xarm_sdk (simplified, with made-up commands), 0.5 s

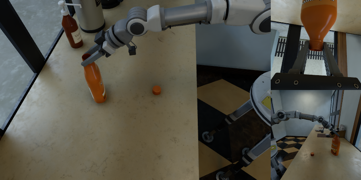R 542 677 237, 48 61 -63, -79 61 0, 33. Camera 47 794 718, 48 -31 -82, -58 -81 -3
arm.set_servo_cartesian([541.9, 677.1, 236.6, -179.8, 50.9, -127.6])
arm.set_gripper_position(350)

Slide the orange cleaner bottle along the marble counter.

arm.set_servo_cartesian([535.3, 672.7, 245.6, -179.9, 51.0, -127.7])
arm.set_gripper_position(0)
